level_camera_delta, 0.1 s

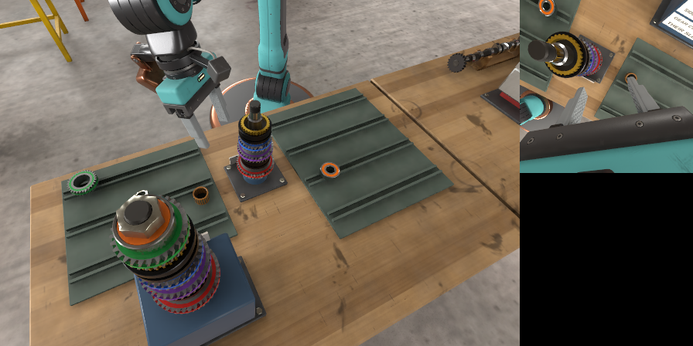R -83 380 370, 25 96 -11, -42 0 -91, 66. Camera 559, 1 82 58, 100 -1 0

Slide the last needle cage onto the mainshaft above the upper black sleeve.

R466547466499500498495
